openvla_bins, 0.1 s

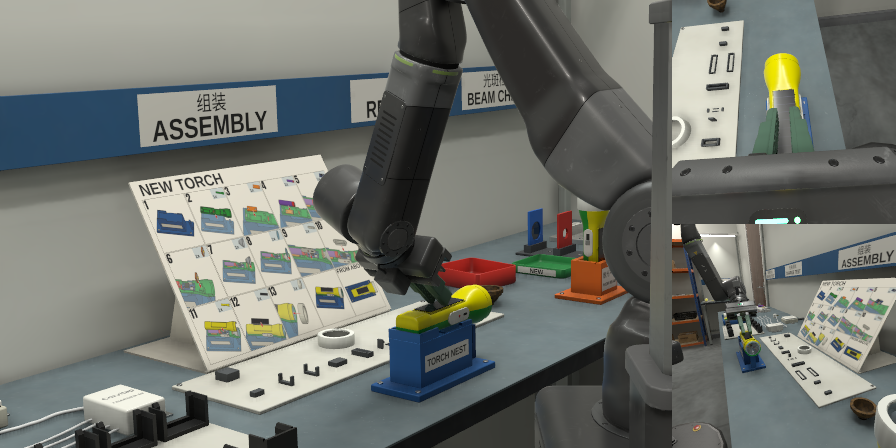R 135 94 1373, 52 54 67, 75 9 -65, 12. Base. Camera 1240, -4 -99 -16

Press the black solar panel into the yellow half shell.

128 128 128 128 128 128 28 128 128 128
